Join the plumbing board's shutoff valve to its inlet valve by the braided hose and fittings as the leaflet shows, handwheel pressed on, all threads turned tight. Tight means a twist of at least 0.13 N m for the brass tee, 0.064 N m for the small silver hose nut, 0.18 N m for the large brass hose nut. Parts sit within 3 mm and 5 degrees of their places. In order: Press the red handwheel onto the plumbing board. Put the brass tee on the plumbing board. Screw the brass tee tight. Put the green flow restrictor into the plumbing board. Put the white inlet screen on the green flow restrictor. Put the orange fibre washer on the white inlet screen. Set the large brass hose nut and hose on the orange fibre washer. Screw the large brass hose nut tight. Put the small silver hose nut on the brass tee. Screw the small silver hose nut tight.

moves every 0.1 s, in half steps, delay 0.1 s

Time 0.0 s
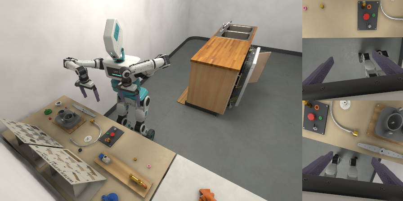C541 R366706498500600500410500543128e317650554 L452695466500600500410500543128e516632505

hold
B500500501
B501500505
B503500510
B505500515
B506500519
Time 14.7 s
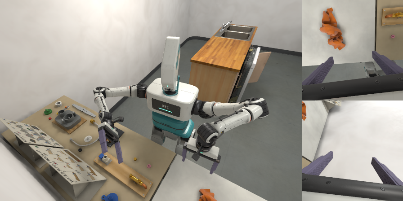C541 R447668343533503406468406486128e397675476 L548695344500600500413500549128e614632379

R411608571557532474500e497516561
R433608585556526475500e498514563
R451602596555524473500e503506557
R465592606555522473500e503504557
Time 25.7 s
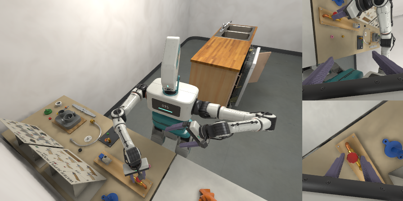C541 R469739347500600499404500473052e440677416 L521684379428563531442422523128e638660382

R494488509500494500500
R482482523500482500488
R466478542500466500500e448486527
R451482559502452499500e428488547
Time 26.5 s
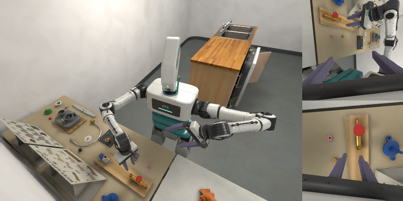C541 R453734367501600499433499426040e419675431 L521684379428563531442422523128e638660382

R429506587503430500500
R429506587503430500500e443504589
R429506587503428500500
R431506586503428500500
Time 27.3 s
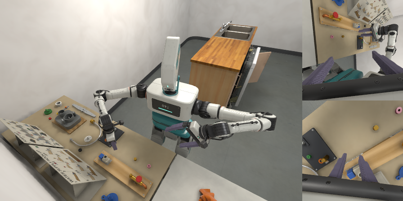C541 R425736402501600499527499404040e397679472 L521684379428563531442422523128e638660382

R432518583503428500500
R439524576503434500500
R449530563501446502500
R465528544500462500500
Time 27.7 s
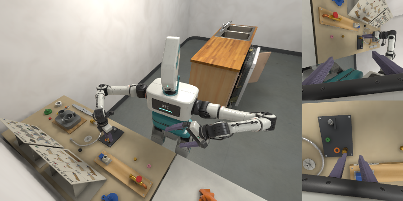C541 R411740420501600500571499430040e396681494 L521684379428563531442422523128e638660382

R482524523500478500500
R491516509501490502500
hold
hold
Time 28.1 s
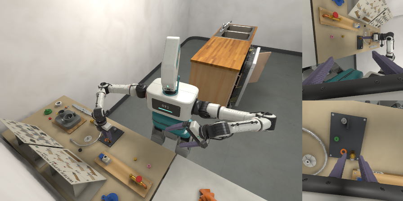C541 R406745427500600499584499445040e397682502 L521684379428563531442422523128e638660382

R500500500
hold
R500504500
R502510499
R503518500
R501528502
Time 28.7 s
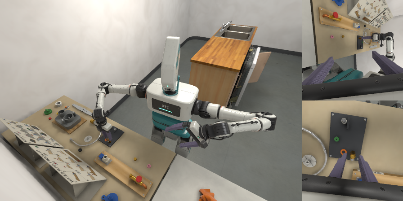C541 R406746427500600500584500445040e397683501 L521684379428563531442422523128e638660382

R500532500
R500526500
R500514500
R500506500
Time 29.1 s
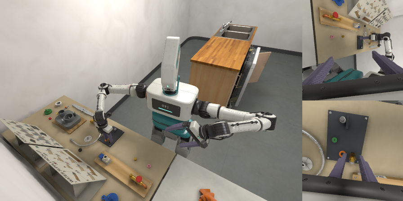C541 R406752427500600500584500445040e397684501 L521684379428563531442422523128e638660382

hold
hold
R500500500500500500460
hold
hold
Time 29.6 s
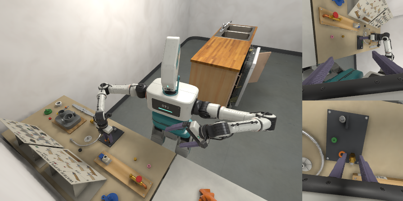C541 R406753427500600500584500445040e397684501 L521684379428563531442422523128e638660382

hold
hold
hold
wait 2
R500488500
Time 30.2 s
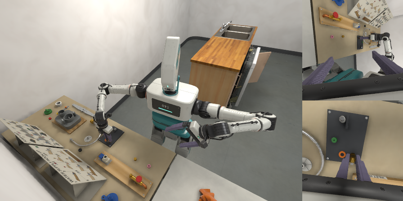C541 R406753427500600500584500445020e397684501 L521684379428563531442422523128e638660382

R500472497500504500500
R507450490500512500500e496484488
R517434476500522500500e492480471
R530430456500536500500
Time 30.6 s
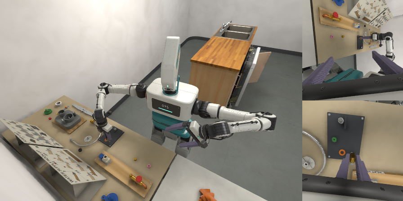C541 R406747426500600500581500442020e397682501 L521684379428563531442422523128e638660382

R543438440502548499500
R554450424502552499500
R561462417500552500500
R562472411498554501500
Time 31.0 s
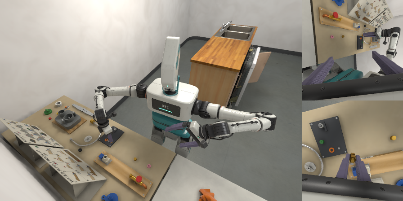C541 R417733411500600500554500416020e396679485 L521684379428563531442422523128e638660382

R562478411500554500500e520478400
R564482410499554498500
R564486410497554500500
R564490410498554501500
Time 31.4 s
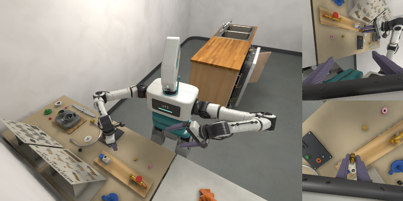C541 R429729394501600501521501402020e400675462 L521684379428563531442422523128e638660382

R564492410498554501500
R565494409498554501500
R564498410497554500500
R560502415497550500500e565490426
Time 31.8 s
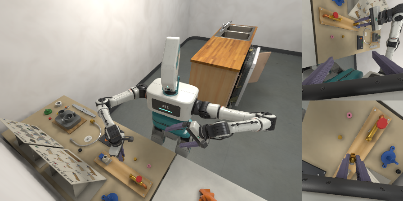C541 R445727372500600501476501403020e411673441 L521684379428563531442422523128e638660382

R553504423498546501500e566488438
R540504442498536501500
R525506463497522500500
R510504483497510500500
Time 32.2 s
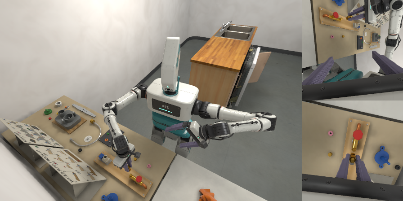C541 R455727357500600501448500415020e425671426 L521684379428563531442422523128e638660382

hold
hold
hold
R499510498
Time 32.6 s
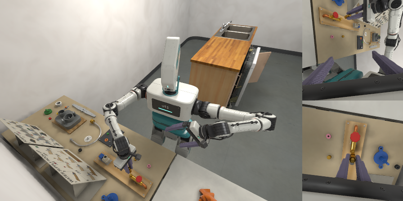C541 R456728356500600500445500416020e427671425 L521684379428563531442422523128e638660382

R499522498
R500534500
R500538500500502500500
R500536500
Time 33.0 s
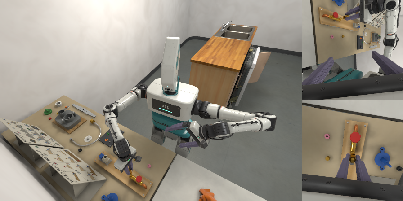C541 R456733356500600500445500416020e427674425 L521684379428563531442422523128e638660382

R500526500
R500518500
R500510500
hold
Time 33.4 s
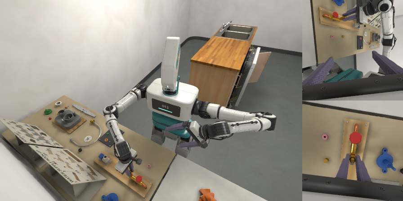C541 R456738356500600500445500417020e426677425 L521684379428563531442422523128e638660382

hold
R500504500500542500500
R499504498500586500500e500498500
R499504498500604500500
R499504498500606500500
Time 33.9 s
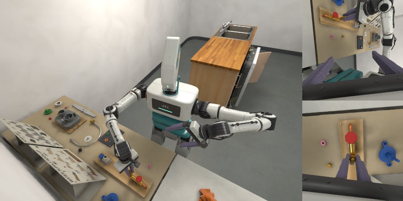C541 R456738356500600500422500437020e426677425 L521684379428563531442422523128e638660382

R499502498500606500500e502496499
R499502498500606500500
R499502498500604500500
R500502500500598500510
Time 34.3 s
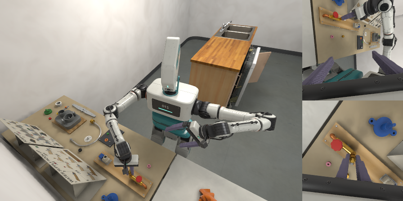C541 R456738356500600500401500511020e426676425 L521684379428563531442422523128e638661382

R500502500500562500509
hold
hold
R499502498500500500500
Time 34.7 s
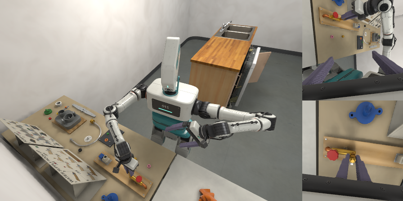C541 R456738356500600500416500555020e426677425 L521684379428563531442422523128e638660382

hold
R499498498
R493496490
R487494478e513490494
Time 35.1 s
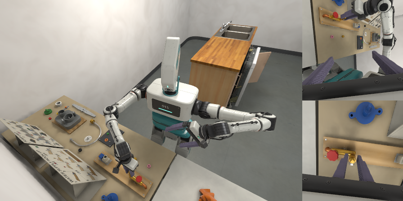C541 R456739355500600500417500555029e427677424 L521684379428563531442422523128e638660382

R483494473
R485494476500500500471
R490498485
hold
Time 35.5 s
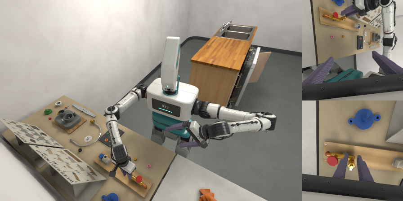C541 R452737351500600500417500555029e430676422 L521684379428563531442422523128e638660382

R500500500
hold
hold
R497500502
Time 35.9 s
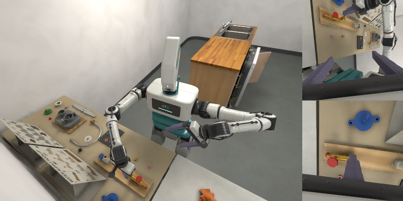C541 R452737350500600500417500555000e431676422 L521684379428563531442422523128e638660382

R486500515
R476500532
R487500544
R508500546
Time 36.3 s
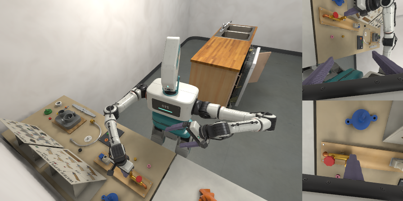C541 R449737353500600500417500555000e426676425 L521684379428563531442422523128e638660382

R526500543
R534500534
R542500514e507492495
R547500494
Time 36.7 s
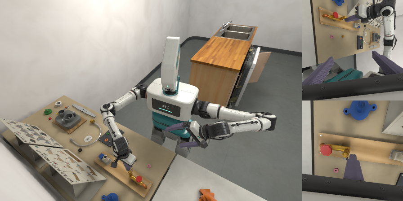C541 R453737362500600499417500555000e420676430 L521684379428563531442422523128e638660382

R546500475
R539500465
R516500457
R492500454
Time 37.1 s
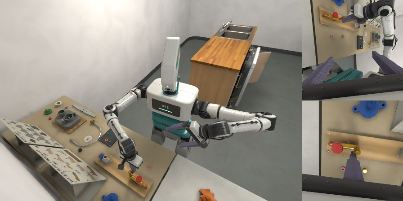C541 R462737358500600500417500555000e427675424 L521684379428563531442422523128e638660382

R473500455
R465500461
R457502484
R454500508
